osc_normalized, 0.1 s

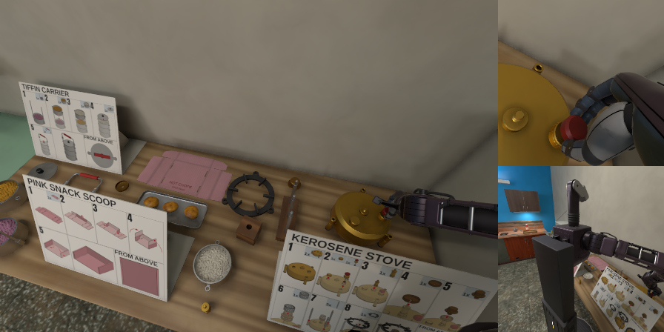R 414 -453 125, 0 1 -100, 77 -64 0, 23, tips 12 20 104, 20 56 105, 5 56 105, -8 34 48, -18 34 44. Base. Camera 125 -11 756, 62 -5 -78, -8 -100 0

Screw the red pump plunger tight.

[0.000, 0.000, 0.000, -0.002, -0.004, -0.304, 0.79, 0.000, 0.000, 0.000, 0.000, 0.000, 0.000, 0.000, 0.000, 0.000, 0.000, 0.000, 0.000, 0.000, 0.000, 0.000, 0.000, 0.000, 0.000]
